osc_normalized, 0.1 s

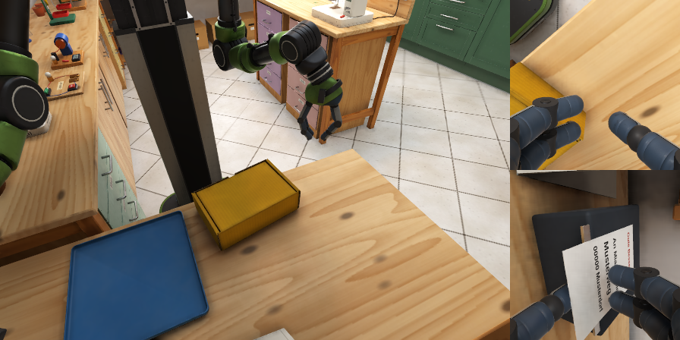R 736 -482 866, 82 4 -57, 57 3 82, 20, tips 0 -19 145, 12 19 146, -12 18 147. L 431 307 958, 12 -12 -99, 67 74 0, 20, tips 0 19 145, 12 -17 146, -12 -18 146. Base. Camera 932 -65 1407, -68 25 -69, 39 92 -5

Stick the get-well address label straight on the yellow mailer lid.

[-0.010, -0.005, 0.002, 0.000, 0.000, 0.000, 0.82, 0.000, 0.021, 0.000, 0.000, -0.015, 0.000, 0.000, -0.014, 0.000, 0.000, 0.000, 0.000, 0.000, 0.000, 0.000, 0.69, 0.000, 0.000, 0.000, 0.000, 0.000, 0.000, 0.000, 0.000, 0.000, 0.000, 0.000, 0.000]
